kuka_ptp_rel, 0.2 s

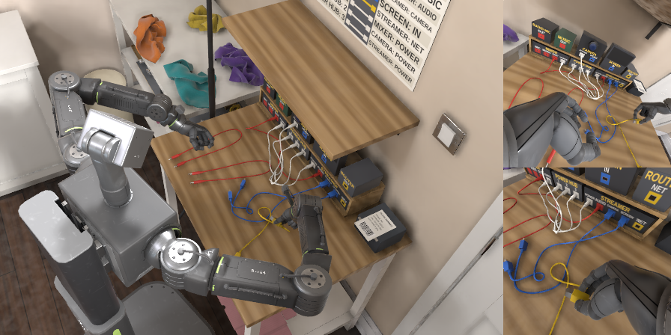R joints 87 59 -101 105 95 -58 59, 466 -186 81, -49 44 -76, 83 -2 -55, 12, tips 14 26 104, 20 51 106, 6 51 105, -9 35 50, -18 34 45. L joints 92 74 -101 128 96 -31 79, 430 122 193, -22 -86 -47, -91 1 41, 10, tips 15 -23 91, 15 -55 91, 6 -37 63, -8 -34 55, -18 -33 50. Torso joints 668. Base. Camera -209 -679 1395, 45 42 -78, 72 -69 4

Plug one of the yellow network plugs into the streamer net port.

R: PTP_REL {A1 -0.22, A2 -0.49, A3 0.35, A4 -2.41, A5 1.14, A6 -0.85, A7 5.39}
R: GRIP(0.0)
